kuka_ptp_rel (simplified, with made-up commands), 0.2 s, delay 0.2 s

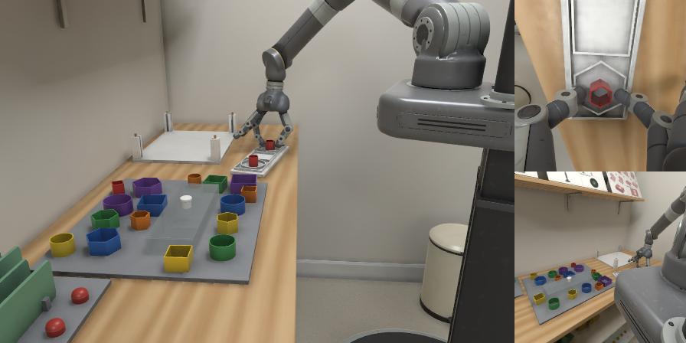R joints 50 64 28 78 -40 55 -40, 618 -315 49, 3 11 -99, 99 14 5, 39, tips 0 -32 176, 30 117 164, 0 31 178, -30 117 164. Torso joints 842. Camera -11 1010 472, 43 -83 -35, -89 -46 -1

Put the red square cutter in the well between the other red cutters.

PTP_REL {A1 0.30, A2 -1.94, A3 0.37, A4 0.75, A5 0.34, A6 1.33, A7 -0.57}
GRIP(40.1)
SET_index({index_x 0.0, index_y -2.6, index_z 1.9})
SET_ring({ring_x 0.0, ring_y -2.6, ring_z 1.9})
